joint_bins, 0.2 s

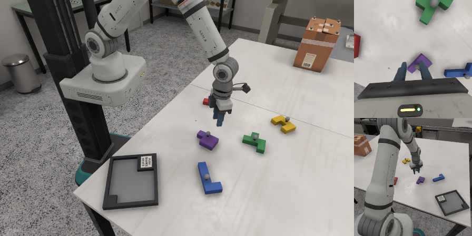R joints 13 40 103 0 37 -39, 587 -118 96, 0 0 -100, 45 -89 0, 34. Torso joints 481. Base. Camera 609 -805 686, -20 73 -66, 96 27 1

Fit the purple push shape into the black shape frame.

136 127 137 128 121 121 79 128 128 128 128
